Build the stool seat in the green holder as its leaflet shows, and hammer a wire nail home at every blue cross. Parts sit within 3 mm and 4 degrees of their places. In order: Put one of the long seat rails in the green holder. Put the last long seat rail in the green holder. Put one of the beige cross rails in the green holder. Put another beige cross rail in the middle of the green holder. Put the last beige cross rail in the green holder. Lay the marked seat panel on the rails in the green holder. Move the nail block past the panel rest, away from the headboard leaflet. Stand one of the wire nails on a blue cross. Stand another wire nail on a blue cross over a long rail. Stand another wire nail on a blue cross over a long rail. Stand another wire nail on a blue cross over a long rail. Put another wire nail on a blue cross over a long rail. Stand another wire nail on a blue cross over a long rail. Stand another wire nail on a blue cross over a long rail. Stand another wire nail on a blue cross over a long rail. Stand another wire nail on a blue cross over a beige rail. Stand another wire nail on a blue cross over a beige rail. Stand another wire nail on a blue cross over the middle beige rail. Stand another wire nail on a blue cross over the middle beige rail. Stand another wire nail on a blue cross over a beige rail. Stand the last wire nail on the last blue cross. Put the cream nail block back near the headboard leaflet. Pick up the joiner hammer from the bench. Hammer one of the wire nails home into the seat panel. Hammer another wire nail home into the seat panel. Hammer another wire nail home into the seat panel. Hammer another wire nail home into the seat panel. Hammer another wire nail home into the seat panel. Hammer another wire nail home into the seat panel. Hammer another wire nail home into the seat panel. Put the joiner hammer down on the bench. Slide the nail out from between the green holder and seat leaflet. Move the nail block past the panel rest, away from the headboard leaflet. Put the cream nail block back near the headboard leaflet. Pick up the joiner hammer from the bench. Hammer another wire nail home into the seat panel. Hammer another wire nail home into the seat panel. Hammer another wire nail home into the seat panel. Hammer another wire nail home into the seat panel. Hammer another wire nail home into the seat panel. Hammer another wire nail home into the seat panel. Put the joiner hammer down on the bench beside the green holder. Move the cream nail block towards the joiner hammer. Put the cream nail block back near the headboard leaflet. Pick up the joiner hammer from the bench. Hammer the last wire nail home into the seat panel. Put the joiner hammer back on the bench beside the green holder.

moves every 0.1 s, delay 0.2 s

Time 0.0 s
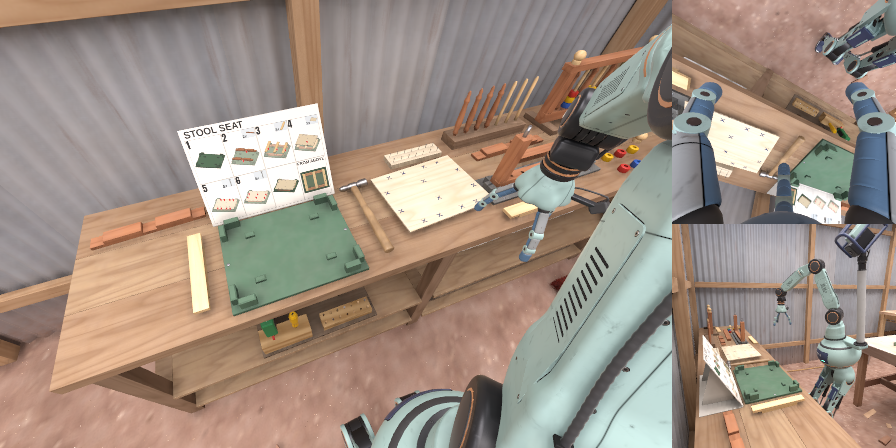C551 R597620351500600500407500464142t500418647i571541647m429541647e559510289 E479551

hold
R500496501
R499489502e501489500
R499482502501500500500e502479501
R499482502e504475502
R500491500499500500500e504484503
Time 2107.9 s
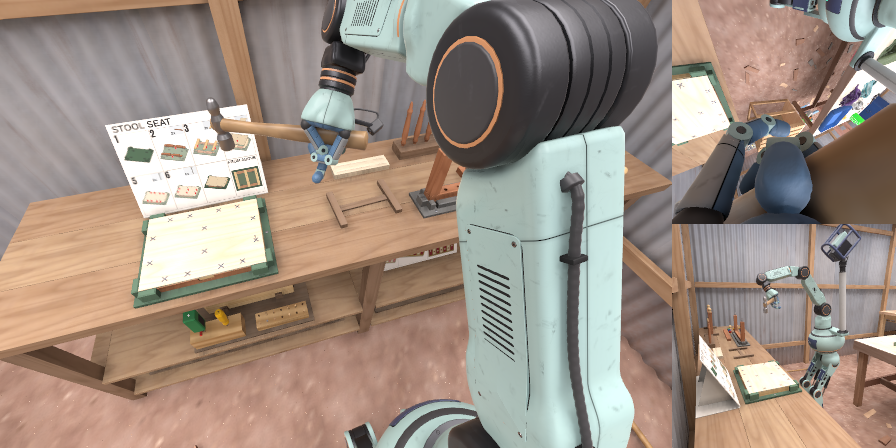C550 R490586349477580445487441420028t500499636i479486584m534480558e532520303 E484551

R500524501e500527500
R500524501e500525500
R500523501e500524499
R500520500e501523499
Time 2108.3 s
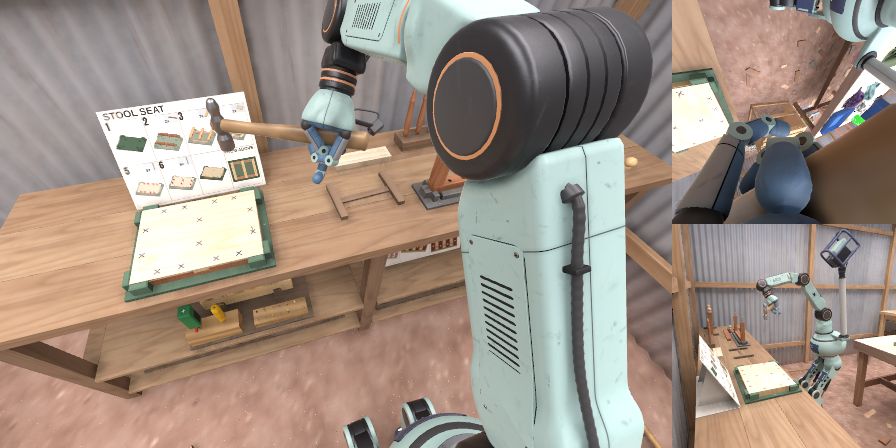C551 R490586349477580445487441420028t500499636i479486584m534480558e533522302 E484551

R501519500e501522499
R501521500e501522499
R500521500e500521500
R500521501i537526436e500521500
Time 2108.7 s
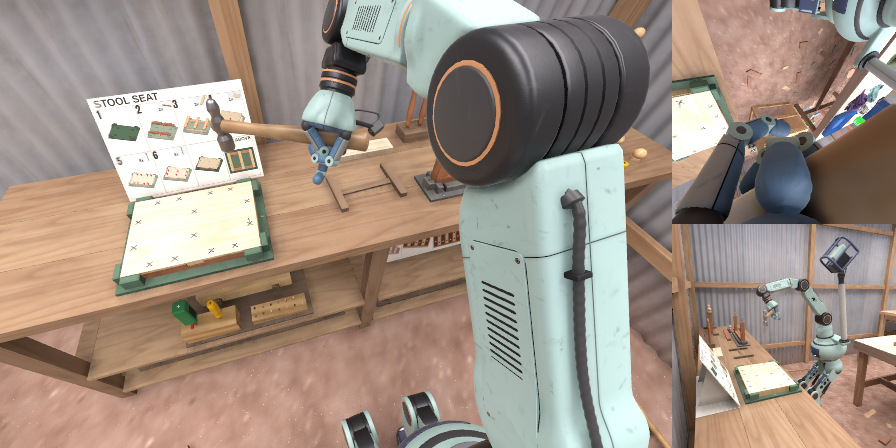C551 R490586348477580445487441420028t500499636i479486584m534480558e533523301 E484551

R500521501e500520500
R500521501e500520500
R500521500e500520500
R500521500e500520500
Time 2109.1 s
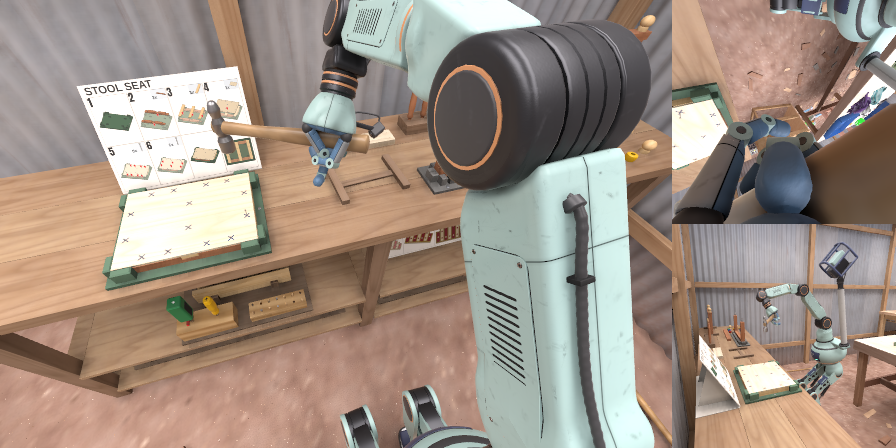C551 R491587348477580445487441420028t500499636i478486584m534480558e533524301 E484551

R500521501i537526436e500520500
R500521501m445525461e500520500
R500522500e500521500
R500522500e500520500
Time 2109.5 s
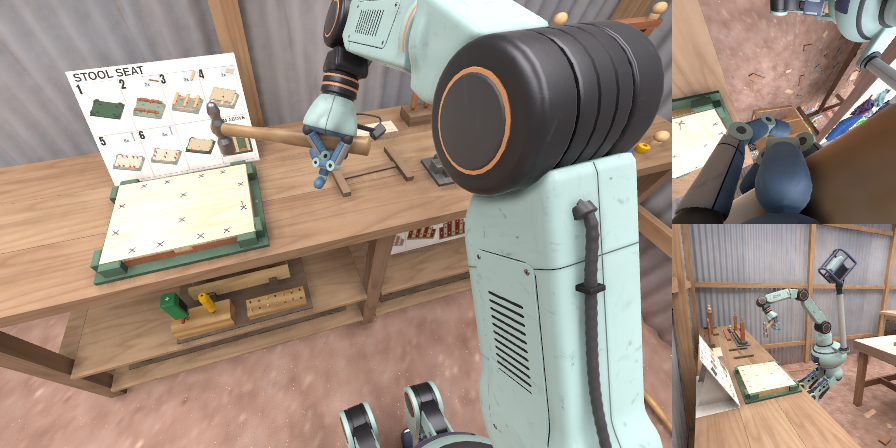C551 R491586346477580445487441420028t500499636i478486584m534480558e534523299 E484551

R500521501e500520500
R500521501e500520500
R500520500e501520499
R501520500e501519499
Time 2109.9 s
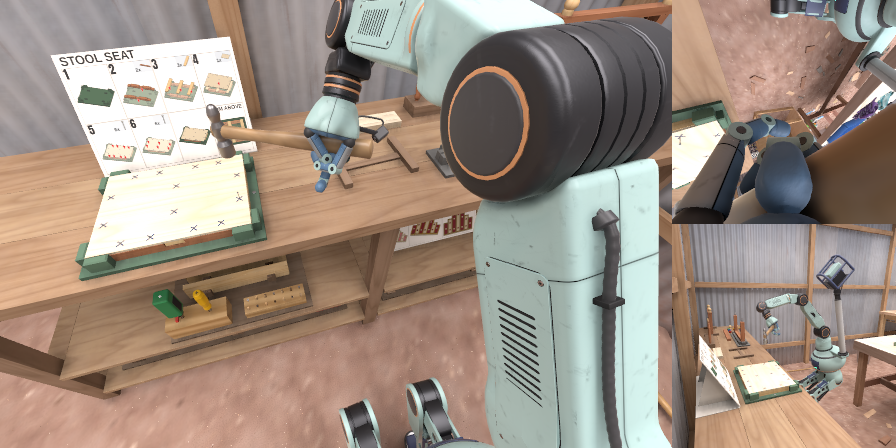C551 R492586344477580445487441420028t500499636i478486584m534480558e534523297 E484551

R501519500e501518499
R500517500e501517499
R500514499e501516498
R500510499e501511498
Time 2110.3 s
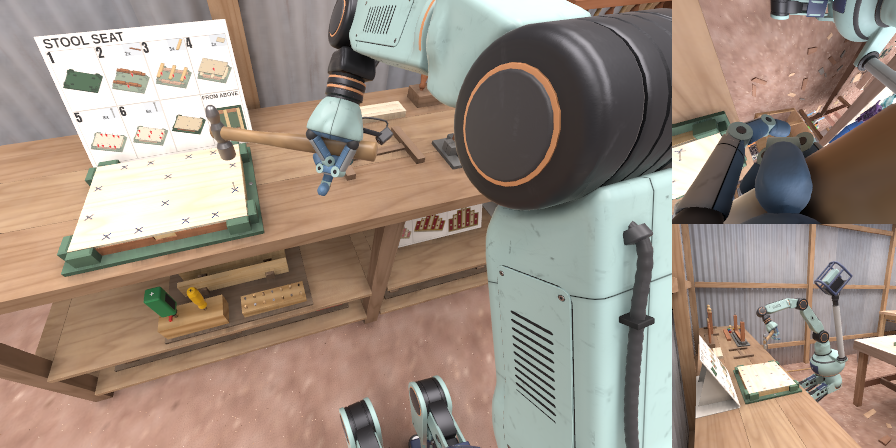C551 R493584340477580445487442420028t500499636i478486584m534480558e536520293 E484551

R501506499i537527436
R501502500
R500501500
hold
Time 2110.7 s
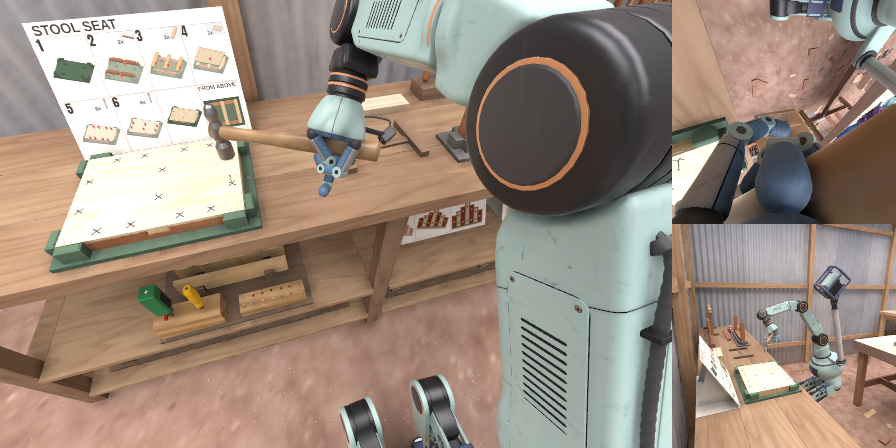C551 R494583337477580445487442420028t500499636i479486584m534480558e537519290 E484551

Rm446526461
hold
E501500
E515496
E542487
E574476
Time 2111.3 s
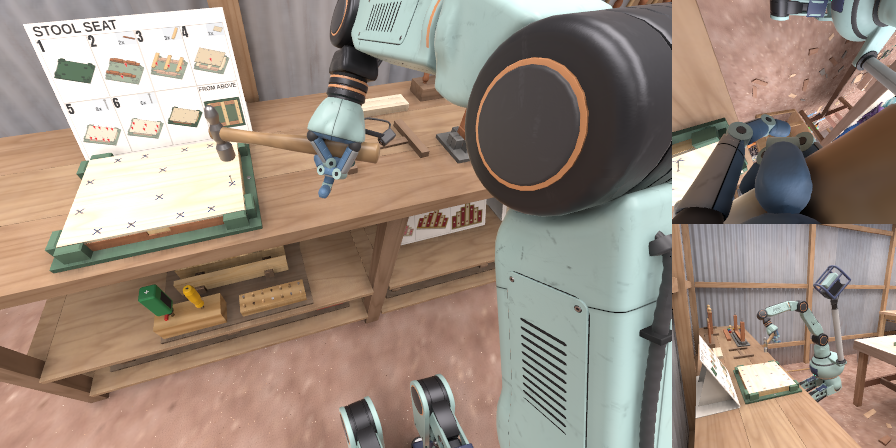C550 R494583337477580445486442420028t500499636i479486584m534480558e537519290 E484551

E595469
E597469
R501499501503500502500 E577475
hold
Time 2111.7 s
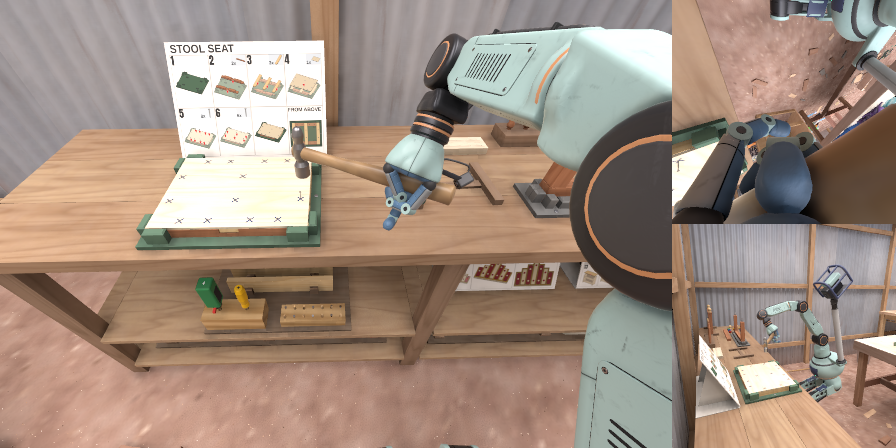C545 R526585333461580455463442428028t500499636i479486584m534480558e553521275 E502545

R500498500
Ri537527437m445526461
R500499500
hold
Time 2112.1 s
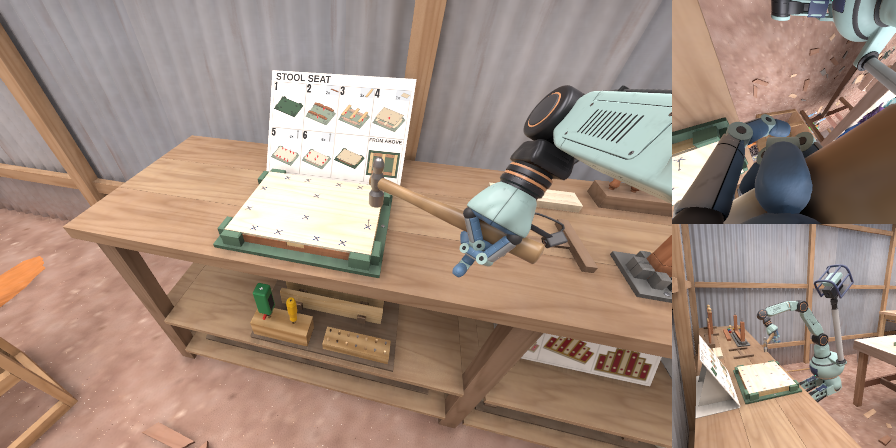C541 R547586324453581464449442437028t500499636i479486584m534480558e560522262 E514541

Rm445526460
hold
R499501500
R497508500505500502500
R495516500507501502500m445526461
R494523500509501502500i536527436
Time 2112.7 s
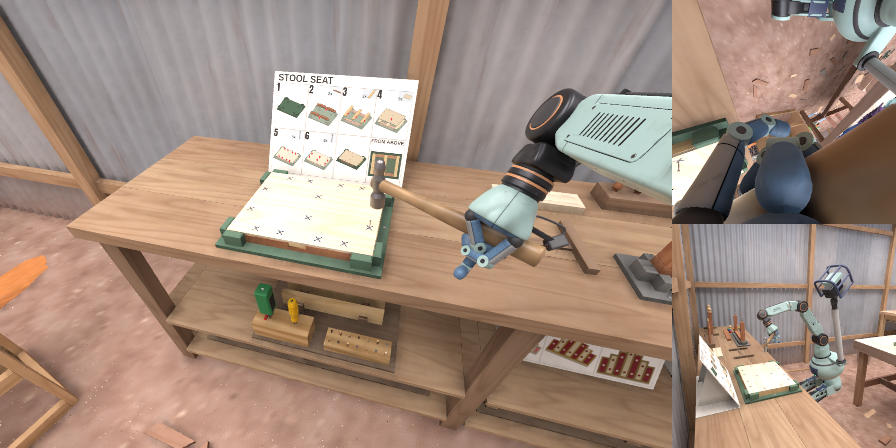C541 R546587324453581465449442437028t500499636i479486584m534480558e561522262 E514541

R493525500510501502500
R494520500508501502500
R497513500506501502500
R499506501505500501500
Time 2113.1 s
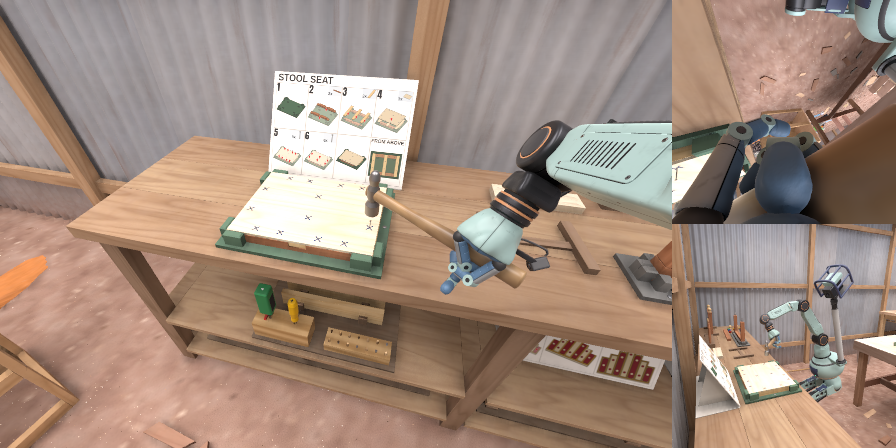C541 R543598324451583473449447432028t500499636i479486584m534480558e560521260 E514541

hold
R500498500
hold
hold
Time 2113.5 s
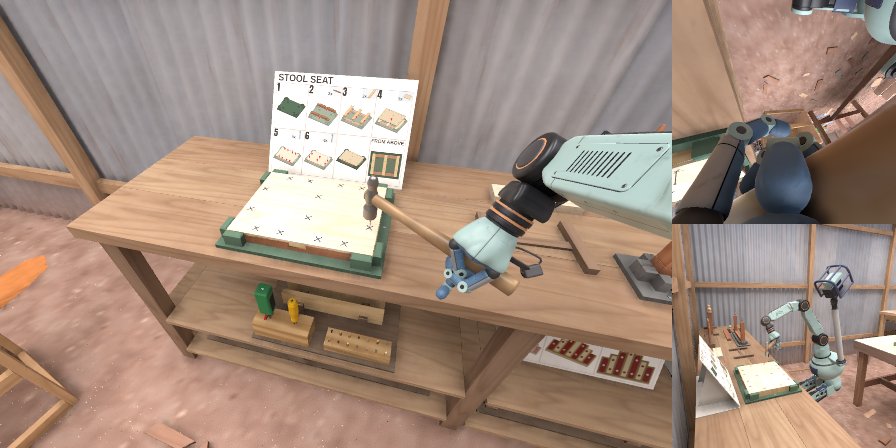C541 R543600325451583475449449431028t500499636i479486584m534480558e560520259 E514541

hold
hold
hold
Rm446526461
R501498501
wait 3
R498496503501502502500
R496494506499504502500
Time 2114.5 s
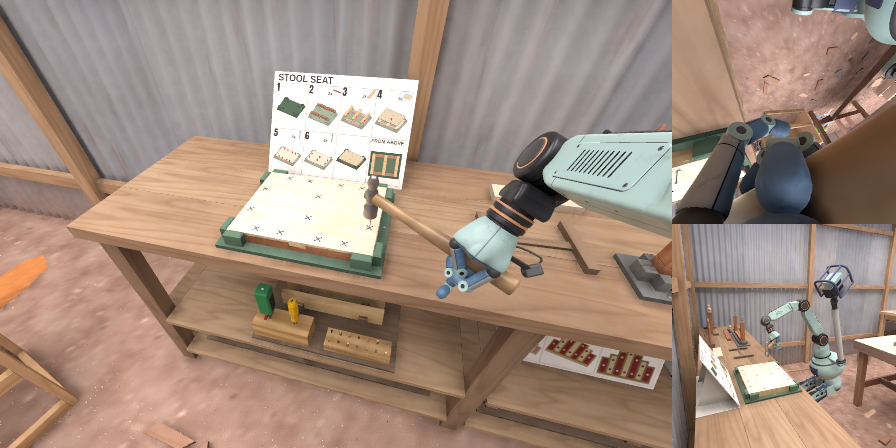C541 R543600325451583475449449431028t500499636i479486584m534480558e560520259 E514541

R495494508498505501500
R494495509497505501500
R496501506499503502500
R498507503
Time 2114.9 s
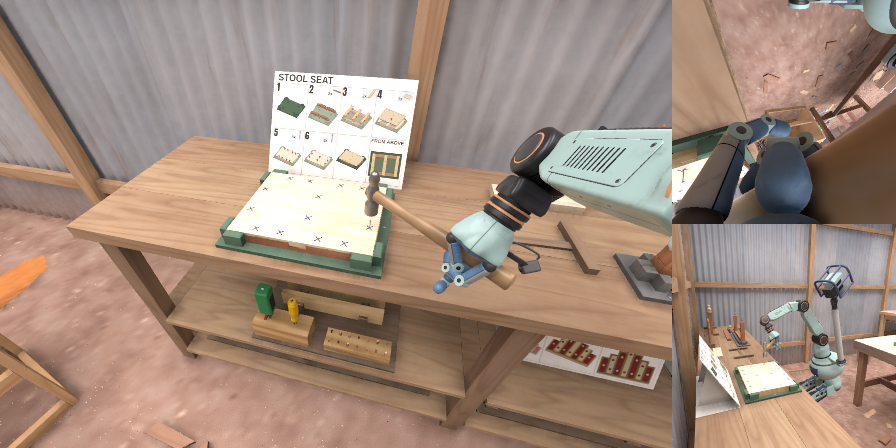C541 R541599327449582474445446436028t500499636i479486584m534480558e560522261 E514541

R500505501
hold
R500499500503501501500
hold
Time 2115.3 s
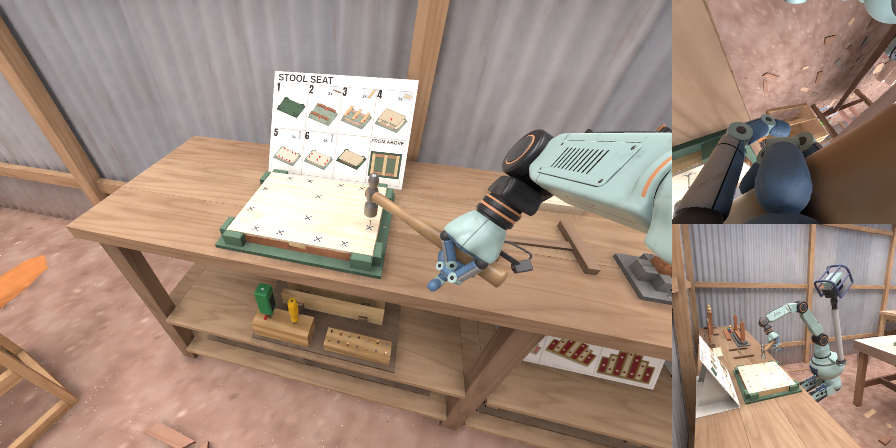C541 R540600329448581473444444439028t500499636i479486584m534480558e560523264 E514541

hold
hold
hold
R499447501521496507500
R498415501533493511500
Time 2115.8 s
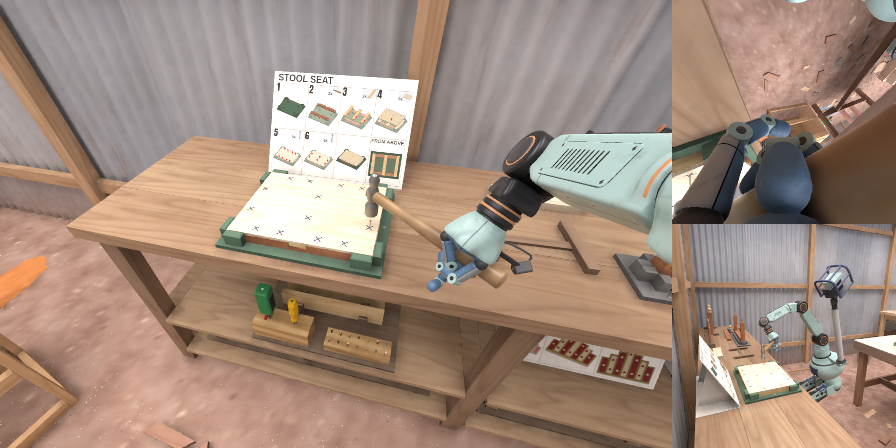C541 R540601329448581473444444440028t500499636i479486584m534480558e560523263 E514541

R498491494508499502500
R499592494474507492500
R499546502487503497500
R500425505525494508500i536527437
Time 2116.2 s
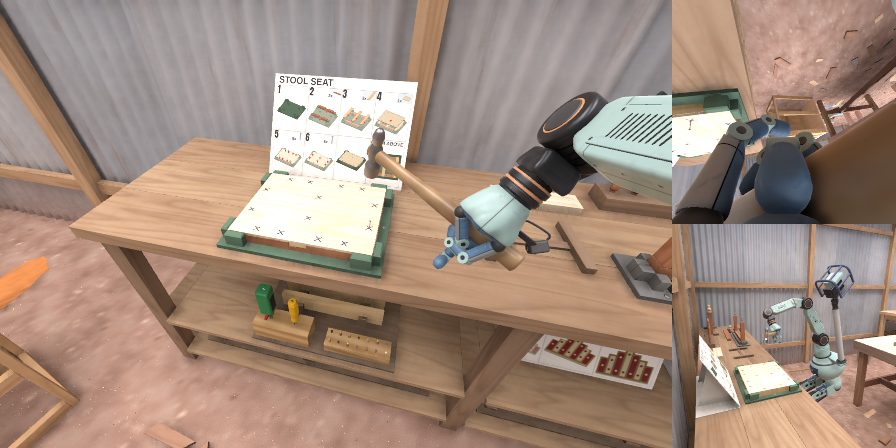C541 R539592329445582483447450431028t500499636i479486584m534480558e559517254 E514541

R501441497520496505500
R501560494483505495500
R500571502480505495500
R500458504515497505500
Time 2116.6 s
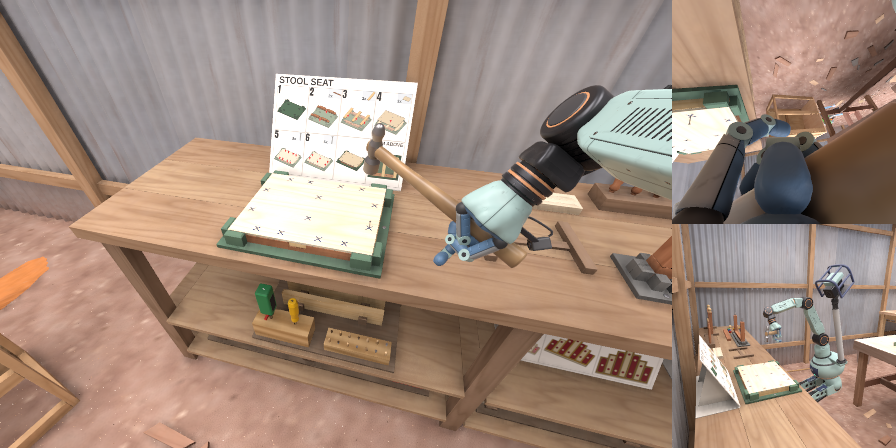C540 R539588329445582485449453429028t500499636i479486584m534480558e559516254 E514541

R500421499527495507500
R501523494496502498500
R500585500476506493500i536526437
R500497504502499502500
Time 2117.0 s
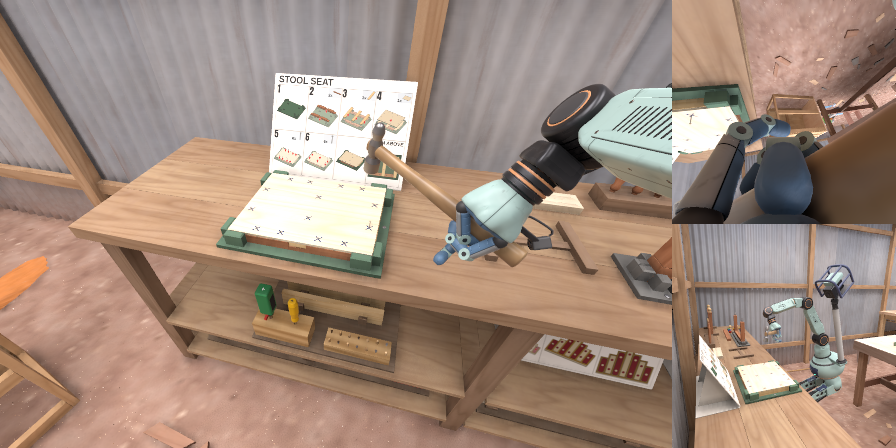C541 R539583329443582489450455426028t500499636i479486584m534480558e559516254 E514541

R501414502529494509500
R501484495508499501500
R500587496475506492500
R500536503490502498500
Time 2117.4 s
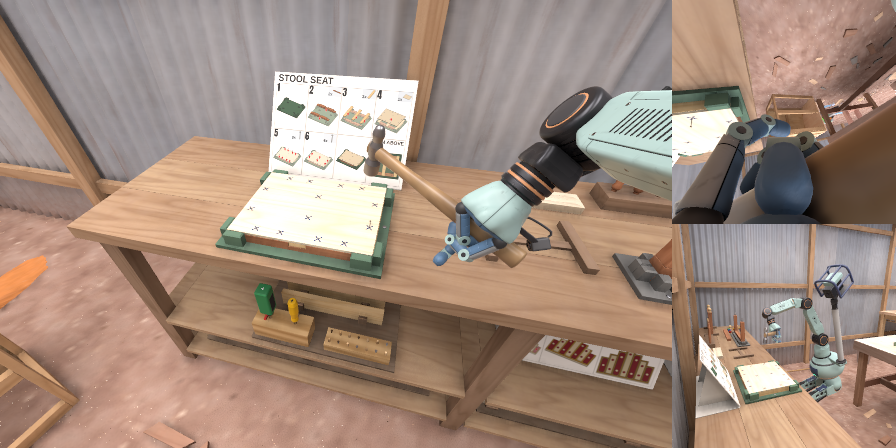C541 R539582330443582490450456425028t500499636i479486583m534480558e559517255 E514541

R500420505527494509500
R500452496517497505500
R500571494480505493500
R500564502482504495500
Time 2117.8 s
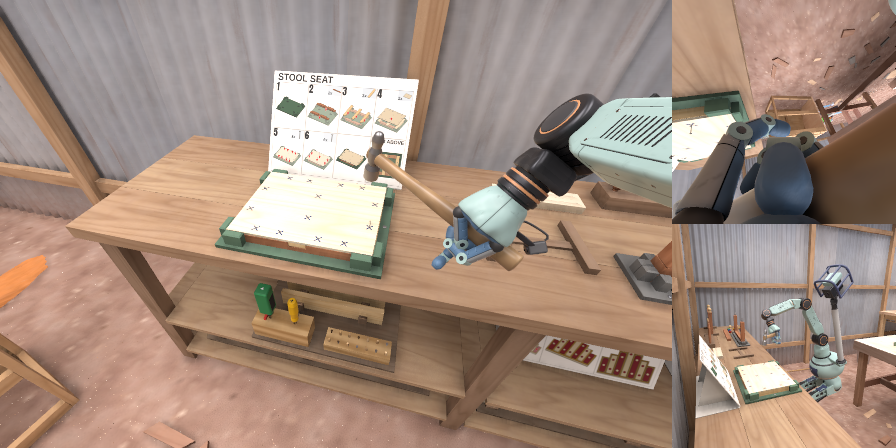C541 R539582330443581489451456425028t500499636i479486583m534480558e559517256 E514541

R500445505519496506500
R501427499524496507500
R500535494491503497500
R500596500472507492500
